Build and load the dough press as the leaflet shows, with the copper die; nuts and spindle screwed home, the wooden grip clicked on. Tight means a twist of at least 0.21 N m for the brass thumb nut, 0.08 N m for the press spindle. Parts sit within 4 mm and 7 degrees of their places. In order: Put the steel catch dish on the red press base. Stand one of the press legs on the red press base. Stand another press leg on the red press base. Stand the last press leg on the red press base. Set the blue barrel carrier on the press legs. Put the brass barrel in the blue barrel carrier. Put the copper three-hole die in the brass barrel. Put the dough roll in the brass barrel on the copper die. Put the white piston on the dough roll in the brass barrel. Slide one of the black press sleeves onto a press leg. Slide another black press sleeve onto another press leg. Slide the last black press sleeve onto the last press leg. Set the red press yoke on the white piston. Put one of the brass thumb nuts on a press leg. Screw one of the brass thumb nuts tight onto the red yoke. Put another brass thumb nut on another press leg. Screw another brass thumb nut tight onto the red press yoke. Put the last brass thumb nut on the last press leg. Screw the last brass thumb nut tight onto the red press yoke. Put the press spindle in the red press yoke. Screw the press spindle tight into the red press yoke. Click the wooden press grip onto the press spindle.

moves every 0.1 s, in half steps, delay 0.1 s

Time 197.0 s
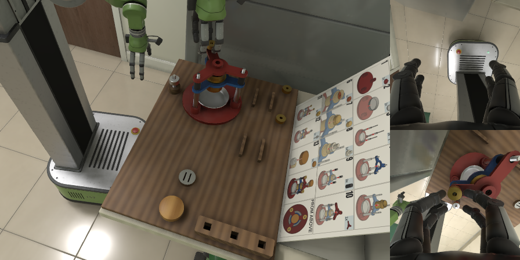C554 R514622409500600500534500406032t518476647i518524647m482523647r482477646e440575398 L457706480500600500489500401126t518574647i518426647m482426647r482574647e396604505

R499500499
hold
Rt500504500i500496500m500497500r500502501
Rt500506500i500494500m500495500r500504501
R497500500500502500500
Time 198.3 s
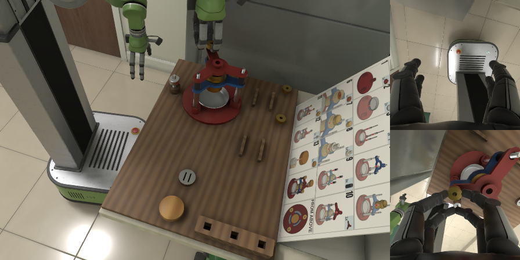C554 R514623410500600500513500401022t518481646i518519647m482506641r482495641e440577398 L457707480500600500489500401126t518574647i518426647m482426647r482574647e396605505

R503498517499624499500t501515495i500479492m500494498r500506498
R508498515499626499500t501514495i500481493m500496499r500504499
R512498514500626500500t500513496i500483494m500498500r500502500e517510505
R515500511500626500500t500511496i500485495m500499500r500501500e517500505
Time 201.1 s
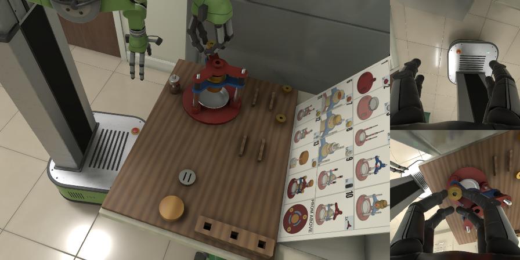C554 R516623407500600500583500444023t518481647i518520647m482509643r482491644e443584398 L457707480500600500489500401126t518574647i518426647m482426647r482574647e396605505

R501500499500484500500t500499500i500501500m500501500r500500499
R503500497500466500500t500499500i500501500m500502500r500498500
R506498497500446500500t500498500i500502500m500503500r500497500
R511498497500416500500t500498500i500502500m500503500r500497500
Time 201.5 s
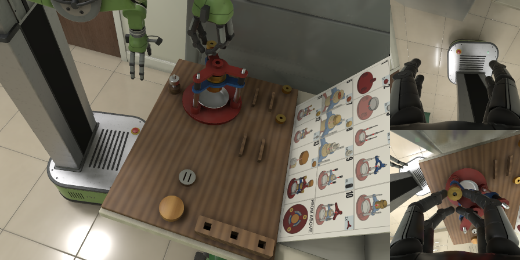C554 R517623407500600500589500455026t518479647i518521647m482509643r482491643e444584398 L457707480500600500489500401126t518574647i518426647m482426647r482574647e396605505

R515500498500392500500t500495500i500505500m500508501r500492501
R516500501500380500500t500497499i500503499m500510502r500490502
R514498505500378500500t500499500i500501500m500510503r500490503
R513498509501378499500r500493503e507472504 Le501500499
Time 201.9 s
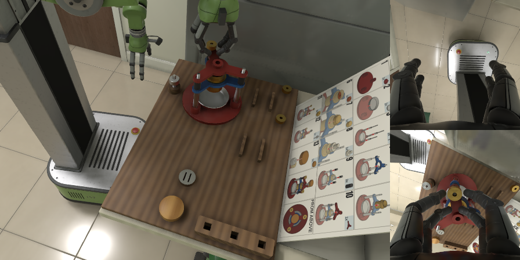C554 R520623406499600500597501524034t518475647i518525647m482516644r482484644e446580398 L457707480500600500489500401126t518574647i518426647m482426647r482574647e396605505

R513498512501378499500t500501500i500499500m500504502r500495502e506472503
R509498514501380499500m500503501e504474504 Le504496498
R505498515500378500500e503476506 Le501500499
R499500518500378500500e500488506
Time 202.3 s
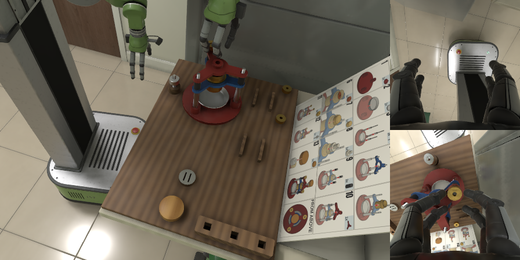C554 R523623409500600500544500590032t518476647i518524647m482523647r482477647e448574399 L457706480500600500489500401126t518574647i518426647m482426647r482574647e396604505

R496498519500378500500e497496506
R492498517501380499500e496502504
R488500516500378500500e493506504
R486500515500378500500e490504505
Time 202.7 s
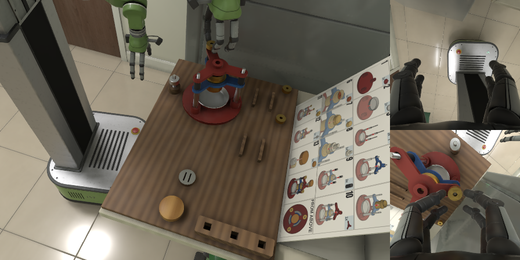C554 R523623412500600500460500592032t518476647i518524647m482524647r482476647e448573400 L457707480500600500489500401126t518574647i518426647m482426647r482574647e396604505

R485498510500378500500e487504502
R480498506500378500500e486506501
R479500502500378500500e484510499
R480498501500378500500e486508498
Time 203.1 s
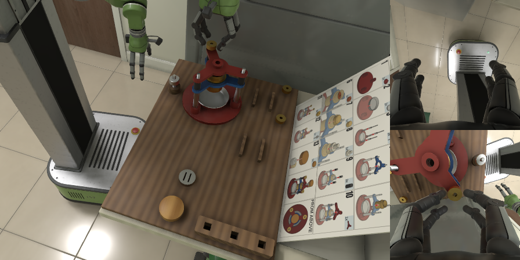C554 R519623415500600499402500518032t518476647i518524647m482524647r482476647e445574400 L457707480500600500489500401126t518574647i518426647m482426647r482574647e396605505

R481498496501378501500e484506496
R480498492501378501500e486506495
R484500488500378500500e486506495
R487500485500378500500e488506495
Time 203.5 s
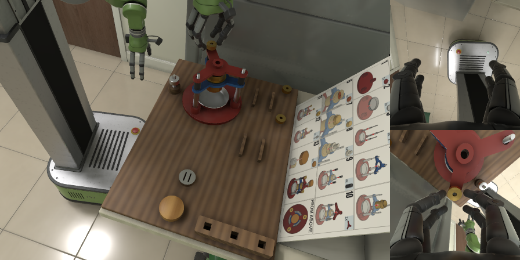C554 R516623414500600500417500445032t518476647i518524647m482524647r482476647e442575400 L457707480500600500489500401126t518574647i518426647m482426647r482574647e396605505

R490498485500386500500e491508495 Le500500500
R494498489500428500500
R497500494500472500500
hold
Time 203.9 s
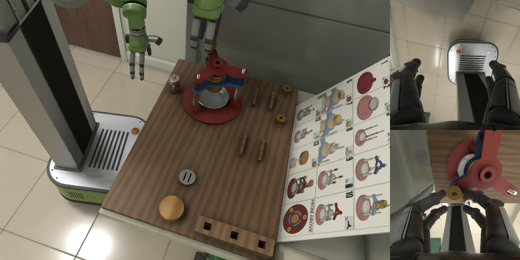C554 R514623412500600500477500403032t518476647i518524647m482524647r482476647e440576399 L457707480500600500489500401126t518574647i518426647m482426647r482574647e396605505

hold
Rt500503500i500497500m500497500r500503500
R499498501t500508500i500491500m500491500r500508500
Rt500503499i500496499m500496499r500504499
R497498500500502500500t500511496i500484494m500484494r500516494
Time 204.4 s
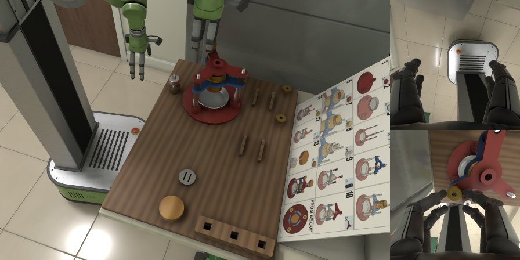C554 R514623412500600500478500402027t518479647i518521647m482521647r482479647e440576399 L457707480500600500489500401126t518574647i518426647m482426647r482574647e396605505

R497500500500504500500t500520490i500470485m500473486r500528486
R499498501500512500500t500528486i500461478m500465480r500535480
R500498506500534500500m500476485r500524485
R502498507500560500500t500529486i500461478m500476486r500523486
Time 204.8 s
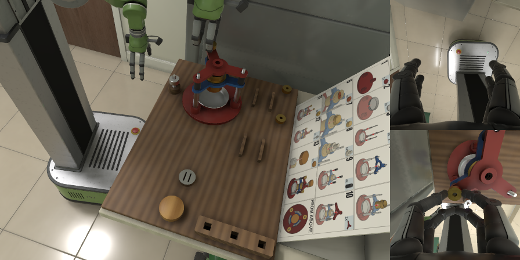C554 R514623412500600500474500403022t518481646i518519646m482505641r482495640e440577399 L457707480500600500489500401126t518574647i518426647m482426647r482574647e396605505

R506498511500590500500
R508498512499612499500
R512498511499620499500
R514498508500622500500
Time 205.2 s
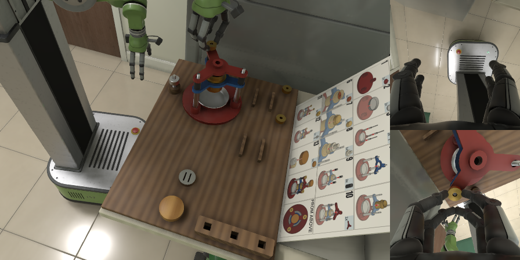C554 R516623414500600500425500434021t518482646i518519646m482505641r482495641e443580400 L457707480500600500489500401126t518574647i518426647m482426647r482574647e395605505

R516498504500622500500e520508502
R517498499500622500500e516498501
R515498495499624499500e516500501 Le500498500
R512498492499624499500e513502498
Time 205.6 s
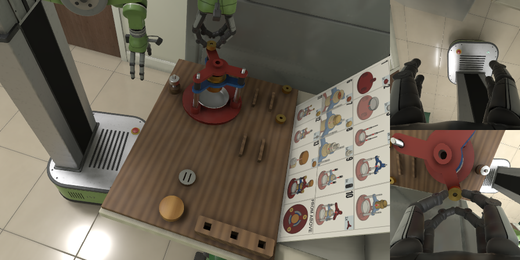C554 R519623415499600500401499515021t518482646i518519646m482505641r482495641e447582401 L457707480500600500489500401126t518574647i518426647m482426647r482574647e396605505

R511498488499622499500e511500497
R511498485500622500500e510498495
R507498484500624500500e507504496 Le500498500
R502496483500624500500e503504494
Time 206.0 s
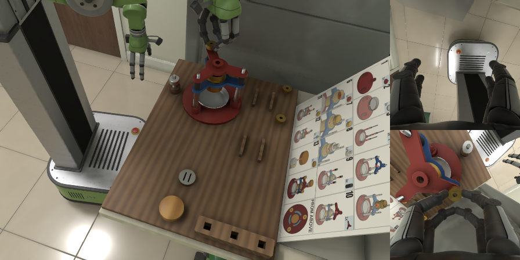C554 R522623413500600500448500586021t518482646i518519646m482505641r482495641e450582400 L457707480500600500489500401126t518574647i518426647m482426647r482574647e396605505

R498498482499622499500e497500494
R495498482499622499500e494500495
R491498483500624500500e493500493
R488498483500620500500e490502493
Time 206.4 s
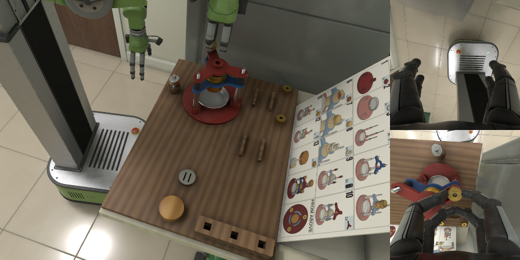C554 R523623409500600500533500594021t518482646i518519646m482505641r482495641e450582399 L457706480500600500489500401126t518574647i518426647m482426647r482574647e396604505

R487498488500608500500e490502496
R487498491500592500500t500522490i500467484m500484491r500517491e490500499
R490498493500572500500m500483491e493498499
R490498496500554500500t501525488i500463480m500480488r500521488e494500500
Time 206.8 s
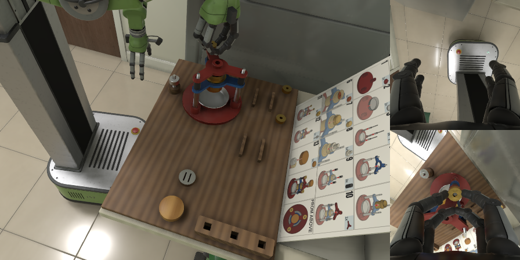C554 R521623407500600500590500545021t517482646i518519646m482505641r482495641e447583398 L457707480500600500489500401126t518574647i518426647m482426647r482574647e396604505

R493498499500530500500t502528486i500460477m500476485r500524485e497502500
hold
R497498500500502500500i499460477
Ri499460477
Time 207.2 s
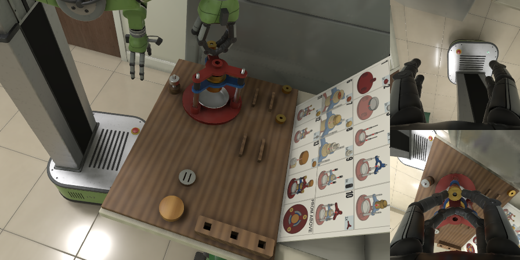C554 R520623406500600500598500522021t518482646i518519646m482505641r482495641e447583398 L457707480500600500489500401126t518574647i518426647m482426647r482574647e396604505

R497498500500510500500
R490498499500548500500e493494499 Le500502500
R484498499500582500500e487496499
R486498501500568500500e490498502
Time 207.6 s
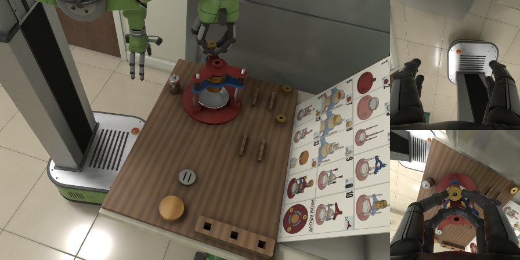C554 R519623406500600500600500509021t518482646i518518646m482505641r482495641e446583398 L457707480500600500489500401126t518574647i518426647m482426647r482574647e396604505

Re497500500
hold
hold
Rt501515494i499478491m500487493r500513493
R497498500500504500500t500501500i500499500m500499500r500501500
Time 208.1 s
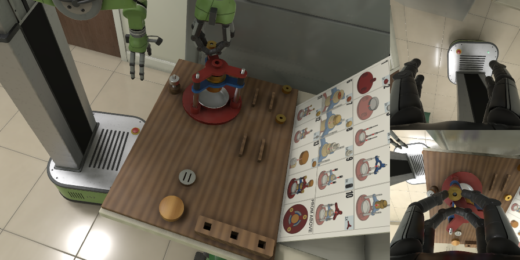C554 R518623406500600500598500481021t518482646i518519646m482505641r482495641e445583398 L457707480500600500489500401126t518574647i518426647m482426647r482574647e396604505

Rt500499500i500501500m500501500r500499500
R497498500500502500500t500499500i500501500m500501500r500499500
R499496499t500498500i500501500m500501500r500499500
R499490499t500498500i500501500m500502500r500498500
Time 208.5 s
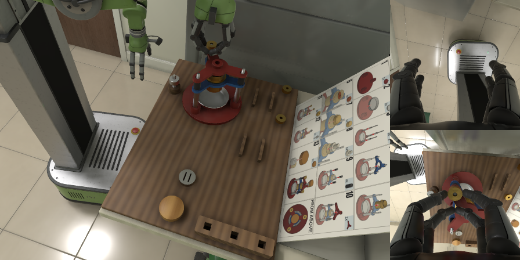C554 R518623406500600500598500479026t517480646i518521646m482507642r482493642e445583398 L457707480500600500489500401126t518574647i518426647m482426647r482574647e396604505

R499470499t501491500i500507500m500514503r500487503
R500448492500496500500i500507500m500517503r500484503e501454499 Le500502500
R507422469500482500500t501495500i500505500m500516504r500484504
R515408443500468500500m500510502r500490502
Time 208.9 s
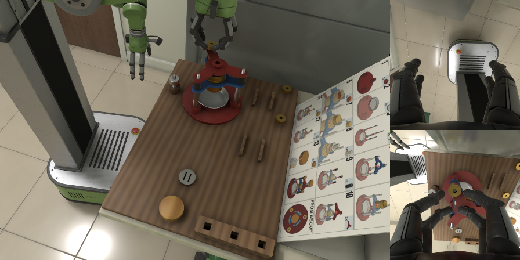C554 R518617406500600500598500480038t518472646i518526647m482517644r482484644e445578398 L457707480500600500489500401126t518574647i518426647m482426647r482574647e396604505

R525418411500450500500t500501500m500506501r500494501e532438475
R534446387500436500500r500497501
R539482373500428500500
R538514371500428500500
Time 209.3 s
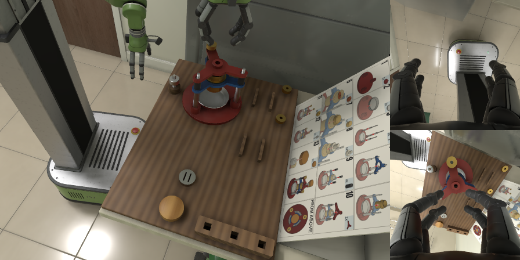C554 R523602389500600500599500513040t518472646i518528647m482527646r482473646e451565392 L457706480500600500489500401126t518574647i518426647m482426647r482574647e396604505

R531550387499436499500r500499500
R522574414499450499500e519526468
R514576450497470497500e508528483
R505560480497486497500
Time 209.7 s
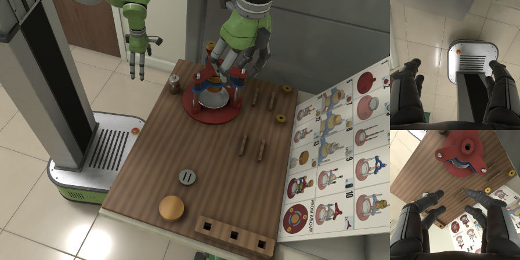C554 R529610366499600501584500555040t518472646i518528647m482527646r482472647e457565384 L457707480500600500489500401126t518574647i518426647m482426647r482574647e396604505

R500534497
hold
hold
R499500501
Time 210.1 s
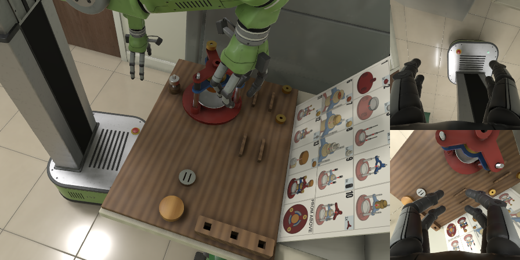C554 R530618363500600500580500560040t518472646i518528647m482527646r482472647e457569383 L457706480500600500489500401126t518574647i518426647m482426647r482574647e396605505

hold
hold
B504502504
B514508515
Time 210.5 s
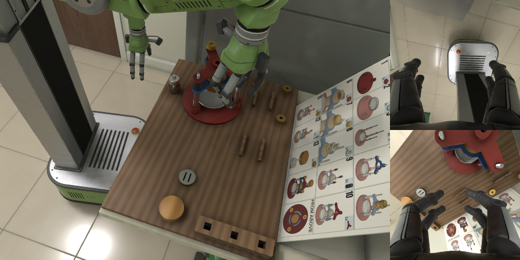C554 R531618363500600500580500560040t518472646i518528647m482527646r482472647e457569383 L457707480500600500489500401126t518574647i518426647m482426647r482574647e396605505

B527515530
B536521540
B538522542
B532519534
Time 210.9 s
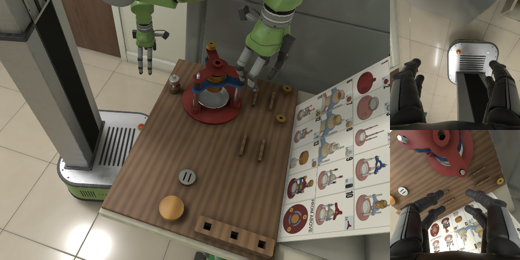C554 R548618380500600500575500567040t518472646i518528647m482527646r482472647e471569392 L465706490500600500498500400126t518574647i518426647m482426647r482574647e401605508

B519511520
R483494492501500499500
hold
hold
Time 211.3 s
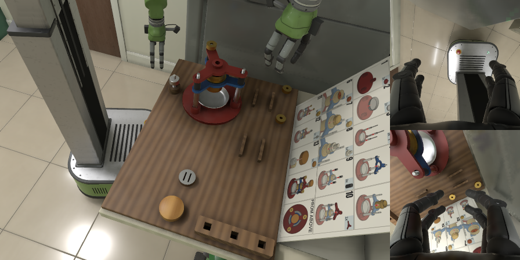C554 R561619392499600499571501570040t518472646i518528647m482527646r482472647e484569401 L472707497499600499503499400126t518574647i518426647m482426647r482574647e406604513

hold
hold
hold
hold
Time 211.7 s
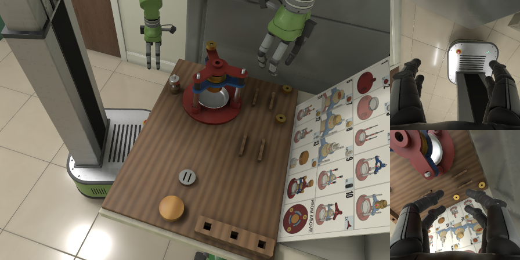C554 R558618390500600500571500570040t518472646i518528647m482527646r482472647e484569400 L470706496500600500503500400126t518574647i518426647m482426647r482574647e406605513

hold
R491494497
hold
R498504496500498500500
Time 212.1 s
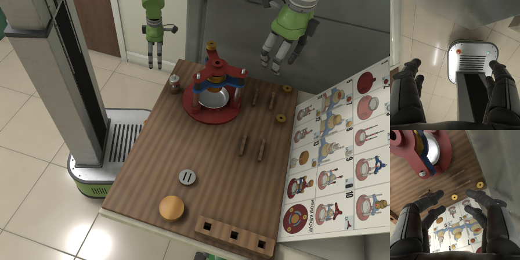C554 R559618391500600500571500570040t518472646i518528647m482527646r482472647e484569400 L470706496500600500503500400126t518574647i518426647m482426647r482574647e406604513

R512522490500490500500
R525544482500480500500
R539570470500468500500
R548590460500458500500
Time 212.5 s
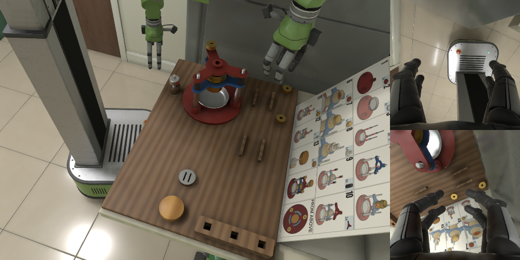C554 R562625388499600500564500577040t518472646i518528647m482527646r482472647e486570399 L470707496500600500503500400126t518574647i518426647m482426647r482574647e406605513

R551598452501454499500
R548592454501454496500
R537568463501464496500
R525544476498476496500
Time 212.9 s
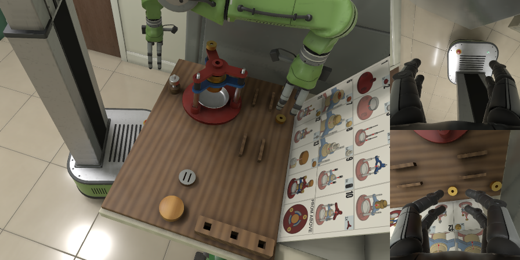C554 R573644379498600501537500593040t518472646i518528647m482527646r482472647e497573395 L470706496500600500503500400126t518574647i518426647m482426647r482574647e406605513

R512520490498488496500 L499500501
hold
hold
R497498500
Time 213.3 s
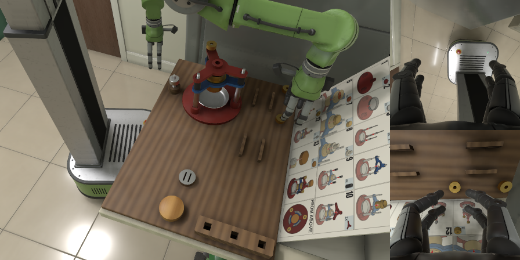C554 R575648377500600500530500595040t518472646i518528647m482527646r482472647e501572393 L471707496500600500503500400126t518574647i518426647m482426647r482574647e406605513

hold
hold
hold
R499500501
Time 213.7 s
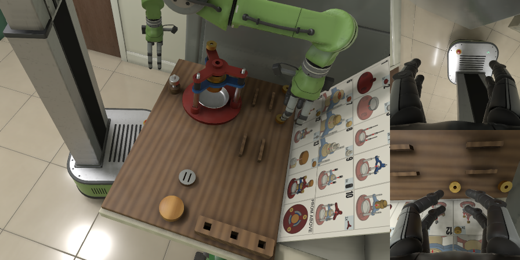C554 R575648376500600500530500595040t518472646i518528647m482527646r482472647e501573393 L470707496500600500503500400126t518574647i518426647m482426647r482574647e406605513

hold
R499498501
hold
hold
R499512501
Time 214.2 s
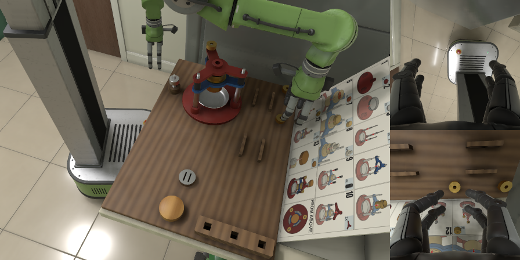C554 R575648377500600500530500595040t518472646i518528647m482527646r482472647e501573393 L470707496500600500503500400126t518574647i518426647m482426647r482574647e406605513

R497534500500498500500
R497544500
R497540500
R499526501
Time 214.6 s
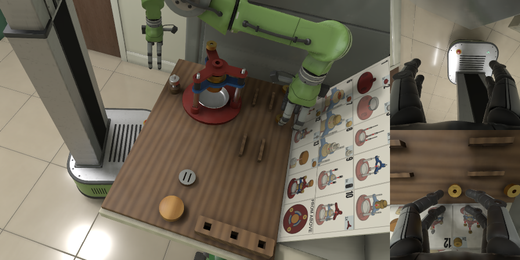C554 R575655377499600500529500596040t518472646i518528647m482527646r482472647e502574392 L470707496500600500503500400126t518574647i518426647m482426647r482574647e406605513

hold
hold
hold
hold
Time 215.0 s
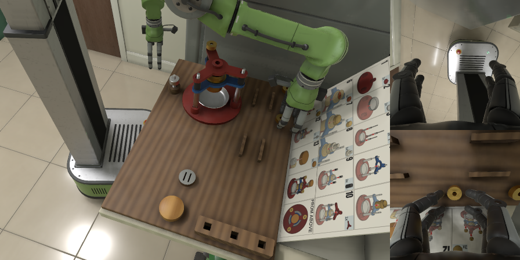C554 R575658377500600500529500596040t518472646i518528647m482527646r482472647e502575392 L471707496500600500503500400126t518574647i518426647m482426647r482574647e406605513

hold
hold
R499496501
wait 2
Ri500499500
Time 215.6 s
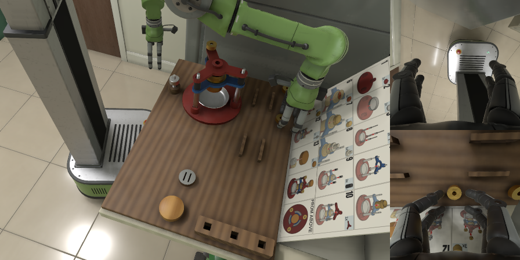C554 R575658377500600500529500596040t518472646i518528647m482527646r482472647e502575392 L471707496500600500503500400126t518574647i518426647m482426647r482574647e406605513

R497498500t500505500i500494500m500495500r500506500
Rt500511500i500489500m500489500r500512500
Rt500501500i500498500m500499500r500502500
Rt500509498i500486496m500487497r500513496
Rt500518492i500473488m500475489r500525488
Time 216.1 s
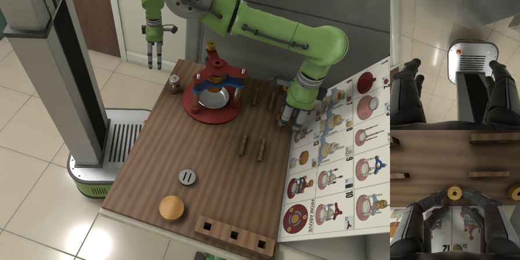C554 R575658377500600500529500596028t518478646i518522647m482522646r482479647e502575392 L470707496500600500503500400126t518574647i518426647m482426647r482574647e406605513

Rt500529486i500460478m500461479r500539478
Rt500528486m500469482r500531482
Rt500528487i500462479m500477488r500522488
R497482500m500478488
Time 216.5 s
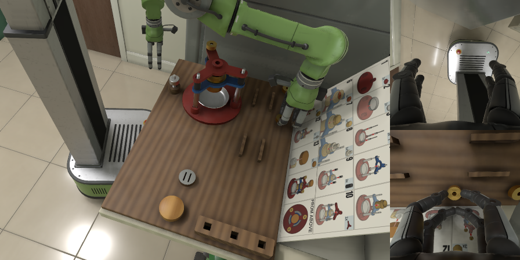C554 R575658377500600500529500596021t518481645i518518645m482505640r482495639e502575392 L471707496500600500503500400126t518574647i518426647m482426647r482574647e406605513

R496456502500498500500t500526488m500479488r500521489
R492426503500484500500t500525489i500464481m500480488r500520489e486476503 Le501502499
R485404505500466500500t500523490i500466482m500482489r500518490
R475398507500446500500i500467484m500483491r500517491
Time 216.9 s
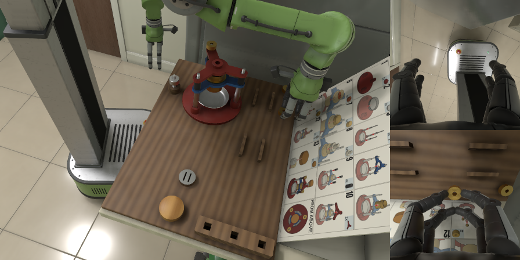C554 R575647377500600500522500598021t518481645i518518646m482505641r482495641e500573393 L470707496500600500503500400126t518574647i518426647m482426647r482574647e406605513

R466406510499430501500t500522491i500468485m500484492r500516492
R462422511500416503500t500521491i500469485m500485492r500515492
R461434513500410503500t500520492i500470486m500486492r500514493e471480508
R461446513500406503500t500519492i500471486m500487493r500513493e469482507 Le503500500
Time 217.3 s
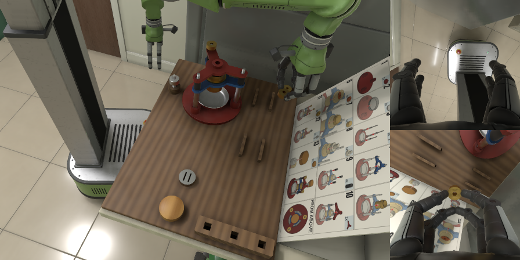C554 R568629379501600500471500596021t518481646i518518646m482506642r482495641e493568395 L470707496500600500503500400126t518574647i518426647m482426647r482574647e406605513

R459454511500402503500t500518493i500473488m500488494r500511495
R457462511500400503500m500489494e468488508
R455466513500400503500t500517493i500474488r500510495e465496508
R457472514499400501500i500475489m500490495r500510495e466504510
